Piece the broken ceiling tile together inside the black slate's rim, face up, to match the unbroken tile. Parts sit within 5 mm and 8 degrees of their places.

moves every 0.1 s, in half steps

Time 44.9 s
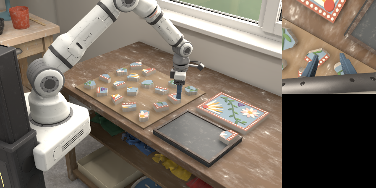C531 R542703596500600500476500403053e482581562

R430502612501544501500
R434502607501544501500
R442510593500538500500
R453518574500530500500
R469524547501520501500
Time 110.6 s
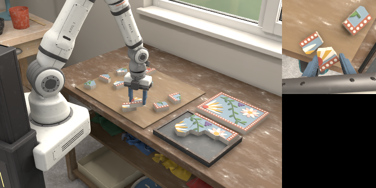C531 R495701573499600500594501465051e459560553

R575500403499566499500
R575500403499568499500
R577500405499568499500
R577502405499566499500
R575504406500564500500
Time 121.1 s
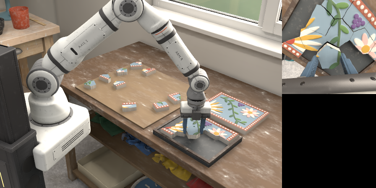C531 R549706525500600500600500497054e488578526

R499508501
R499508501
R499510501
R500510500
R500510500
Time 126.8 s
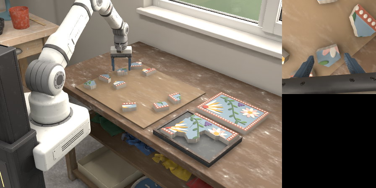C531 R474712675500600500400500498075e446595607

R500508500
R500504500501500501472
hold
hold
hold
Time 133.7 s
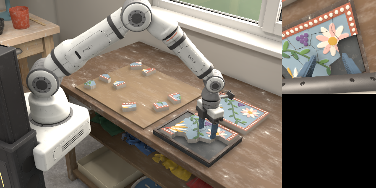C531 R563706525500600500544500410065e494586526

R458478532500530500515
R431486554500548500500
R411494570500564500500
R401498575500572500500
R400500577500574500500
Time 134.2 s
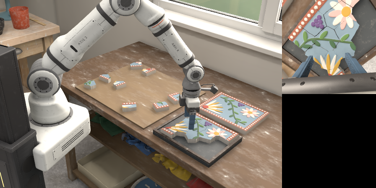C531 R544703540501600500499500400080e483574534

R400500577501574501500
R400498577501574501500
R400498577501574501500
R400500577501574501500
R400500577501574501500
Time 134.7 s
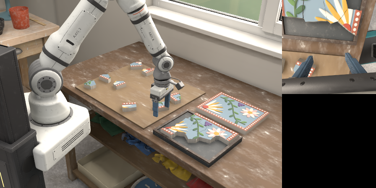C531 R518703560501600500436500423080e471565545

R400500577501572501500
R400502577501572501500
R402504574501572501500
R416510564501562501500
R434518551501550501500
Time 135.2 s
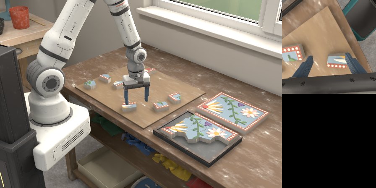C531 R492704580501600500403501477080e459561557

R457524534500534503500
R476524521500520500500
R489514509500508500500
R497504503
hold
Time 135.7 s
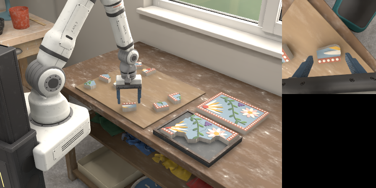C531 R486708585500600500400500494080e458563563

R500500500
R500502500
R500510500
R501520501
R501522501
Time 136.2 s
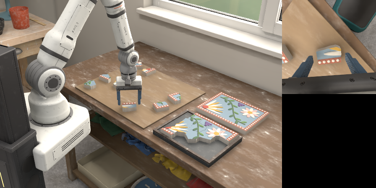C531 R486710585500600500400500494080e460565565

R500520500
R501514499
R500508500
hold
R500500500
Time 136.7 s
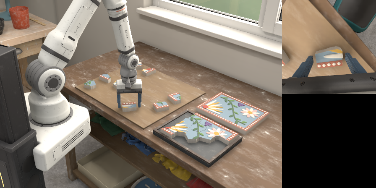C531 R486714585500600500400500494080e462567566

R500500500500500500472
hold
R500500500
hold
hold
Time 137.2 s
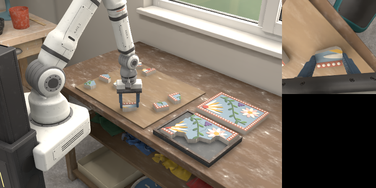C531 R486714585500600500400500494063e462567566

hold
R500498500
R500486500
R501474499
R504460496500498500500
R514452491500494500500
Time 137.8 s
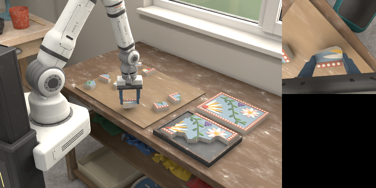C531 R487707584500600500400500493063e459564563

R545454473500484500500
R577466453500474500500
R594482442500468500500
R598494440500464500500
R598500440500464500500
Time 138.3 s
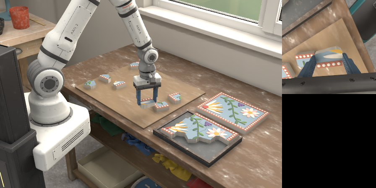C531 R508701571500600501406500466063e464562552

R598500440499464499500
R598502440499464499500
R594504442499466499500
R583508448499472499500
R568510459499476499500
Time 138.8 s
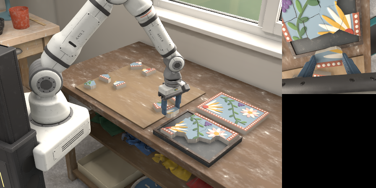C531 R532702556500600500420500440063e476569543

R546514472500482500500
R529514483500490500500
R514510494
hold
hold
hold
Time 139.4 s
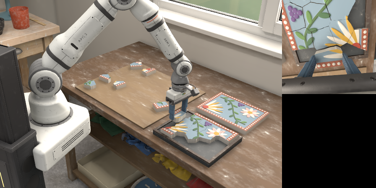C531 R538705553500600500424500435063e481573542

R499500499
R499506499
R499510499
R500510500
R500510500
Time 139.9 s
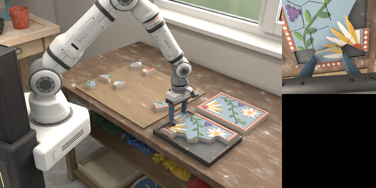C531 R537707553500600500424500435063e482574542

R500510500
R500510500
R501508499
R501508499
R500508500
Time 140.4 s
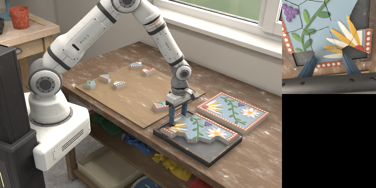C531 R538710553500600500424500435063e484576542

R500510500
R500510500
R500508500
hold
hold
R500500500500500500510
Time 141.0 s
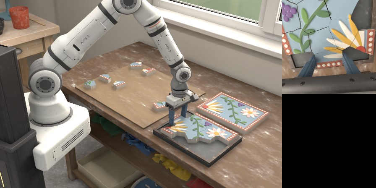C531 R538711553500600500424500435063e485577542

R500500500500500500505
hold
hold
hold
hold
R500498500
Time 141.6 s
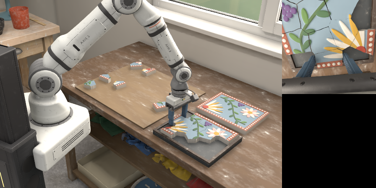C531 R538711553500600500424500435068e485577542

R500484500
R500470503
R496460520
R490462545500500500519
R482474580
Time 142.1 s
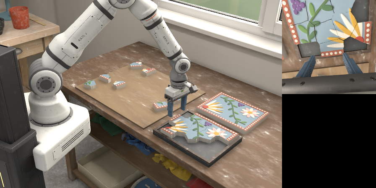C531 R536703560500600500424500435069e481573544

R477486608500502500500
R475496622
R473500623
R473500623
R475498625
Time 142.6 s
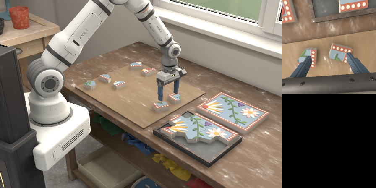C531 R530702592500600499423500436087e476574560

R473500623501502501500
R473500623
R473500623
R473500623501502499500
R473500623
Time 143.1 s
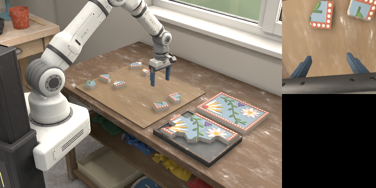C531 R523702625500600499422500438087e471581577

R473500623
R475500622
R475500622
R473502623501502501500
R473504621
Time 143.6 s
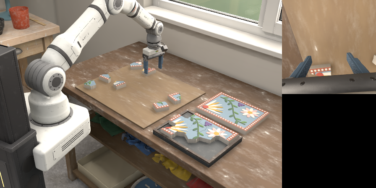C531 R516703658500600499421500438087e467595594

R476510602
R482518580
R490524553
R493524532
R498514511
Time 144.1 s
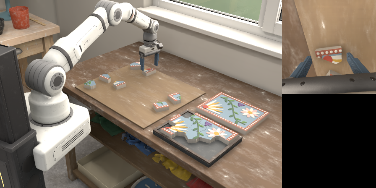C531 R512707674500600500421500438087e465610605

hold
hold
R500498500
R500500500
R500508500
R500514500
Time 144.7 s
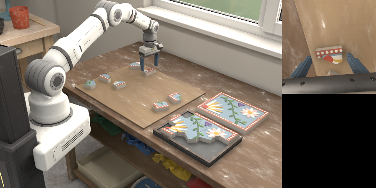C531 R512708675500600500421500438087e465611605

R500516500
R499516499
R499512499
R500506500500500500472
hold
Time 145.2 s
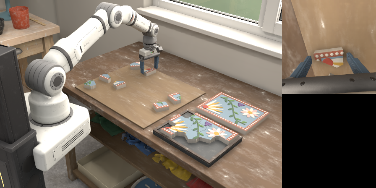C531 R512712675500600500421500438087e465613605

R500500500
hold
hold
hold
R500496500
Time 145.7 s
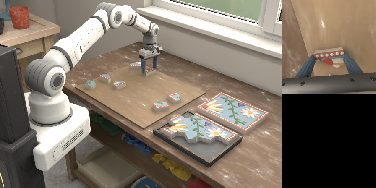C531 R512712675500600500421500438070e465613605

R500484500
R500470497
R499456489500494500500
R503448473500482500500
R506454436500456500500
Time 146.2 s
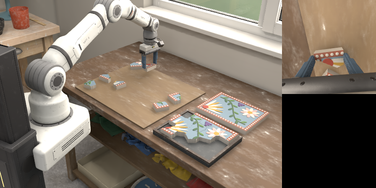C531 R513703671500600500428500431070e464606603

R511470397500430500500
R511484379500418500500
R511494376499416499500
R511500376497414500500
R511500376497414500500
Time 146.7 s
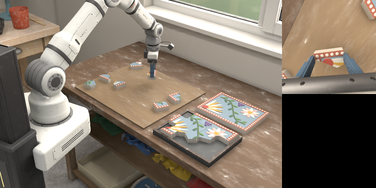C531 R515700639500600500496500400070e466585587

R511498376500414500500
R511498376500414500500
R511498376499414499500
R513500377497414500500
R513500377497414500500
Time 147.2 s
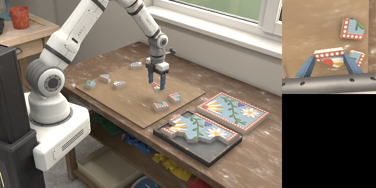C531 R518700606500600500568500427070e468573570

R513500377499416499500
R511498376499416499500
R510498378499414499500
R511500379500414500500
R513500377499414501500
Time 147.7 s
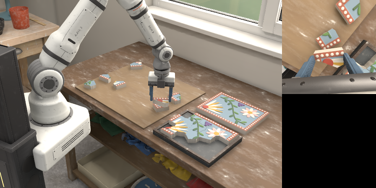C531 R521700573500600501600500496070e470567553

R514500376499414499500
R511502379499416499500
R508506395499426499500
R508510416499440499500
R506514442499458499500
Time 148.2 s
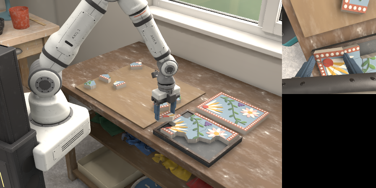C531 R523701547500600501584499555070e473565538

R506514463499474499500
R503510481499486501500
hold
hold
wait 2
R500500500
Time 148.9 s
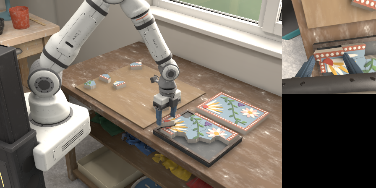C531 R524704542500600500576500565070e475566535

R500504500
R500508500
R503508500
R503508500
R503510500
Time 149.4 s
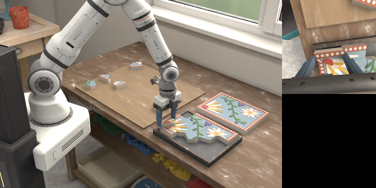C531 R524706542500600500576500565070e476568536

R503510500
R503510500
R501508499
R500508500
R500508500
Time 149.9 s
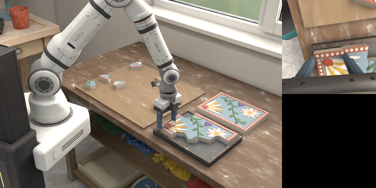C531 R525708542500600500576500565070e478569536

hold
hold
hold
R500500500501500499510
R500500500500500500505
hold
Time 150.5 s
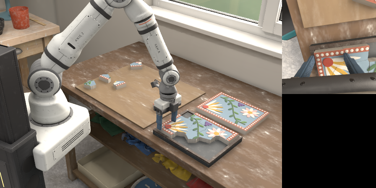C531 R525709542500600500576500565077e479570536

hold
R500492500
R500476500
R488468511501506499500
R471472530500514497500
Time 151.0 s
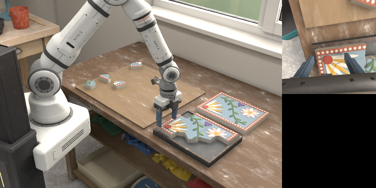C531 R524705543500600501577500564075e476567536

R449484554500524500496
R428492578499536501500
R415498593500544500500
R408500598500544500500
R409500596501544501500
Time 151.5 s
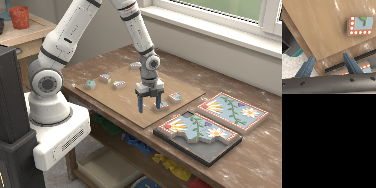C531 R505703563501600500593499536071e465562548

R409500596501546501500
R409500596501546501500
R408500598501546501500
R411500597501546501500
R411500597501544501500
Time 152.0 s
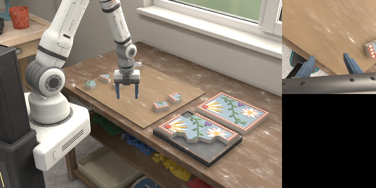C531 R481703589501600500600499494071e452560563

R408500598501544501500
R408500598501546501500
R410500599501546501500
R410500599501544501500
R410500599501544501500
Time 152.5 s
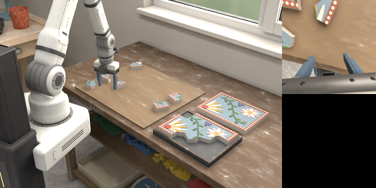C531 R460703612501600499591499458071e437561577

R410502599501546501500
R417508590501542501500
R429516576503534503500
R448522555503526503500
R469524534501516501500
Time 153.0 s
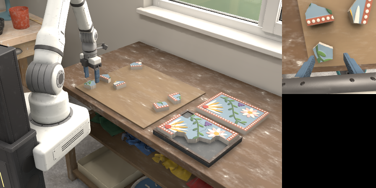C531 R438706636501600500569499427071e426567589

R487520518500508500500
R496510507
hold
R500498500501500501500
hold
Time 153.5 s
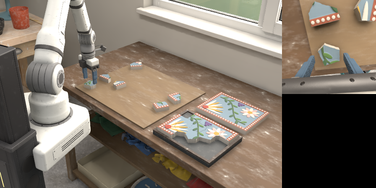C531 R436708638501600500566499425071e426570592

R500500500
R500506500
R501516499
R501522499
R500522500
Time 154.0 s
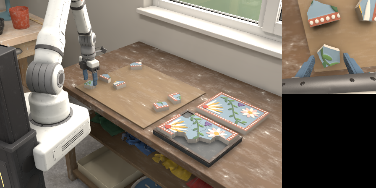C531 R436711638500600500566500425071e426571594

R500516500
R500510500
R500506500500500500472
hold
hold
